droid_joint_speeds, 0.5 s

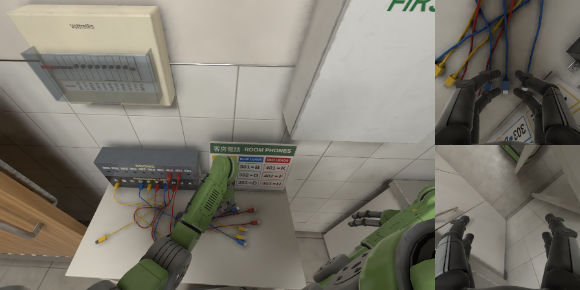R joints 66 -12 56 72 114 155 8, 242 -562 980, 0 0 -100, 77 64 0, 126, tips 18 -74 147, 18 74 147, -18 74 147, -18 -74 147. L joints -35 12 24 66 136 126 15, 463 -71 884, 0 0 -100, 91 40 0, 22, tips 18 19 147, 18 -19 146, -18 -19 146, -18 19 147. Torso joints 810. Base. Camera 111 -11 1654, 66 -7 -75, -11 -99 0

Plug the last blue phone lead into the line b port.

[0.00, 0.00, 0.00, 0.00, 0.00, 0.00, 0.00, 0.00, 0.000, 0.000, 0.000, 0.000, 0.000, 0.000, 0.000, 0.000, 0.000, 0.000, 0.000, 0.000, 0.00, 0.05, -0.13, -0.06, 0.12, -0.21, 0.11, 0.83, 0.000, 0.000, 0.000, 0.000, 0.000, 0.000, 0.000, 0.000, 0.000, 0.000, 0.000, 0.000, 0.000, 0.000, 0.000, 0.000]
